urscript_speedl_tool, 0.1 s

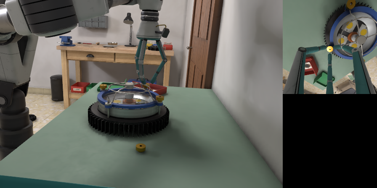R 25 182 798, 0 100 1, -99 0 -14, 29, tips 0 -21 200, 18 10 200, -18 10 200. Base. Camera 294, 1 28 96, 100 -4 0

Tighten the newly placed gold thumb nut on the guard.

speedl(in_tool([0.005, 0.005, 0.038, 0.01, -0.01, -2.15]), a=5)
rq_move(213)
set_thumb([0.000, 0.000, 0.000])
set_index([0.000, 0.000, 0.000])
set_middle([0.000, 0.000, 0.000])
set_base([0.000, 0.000, 0.00])
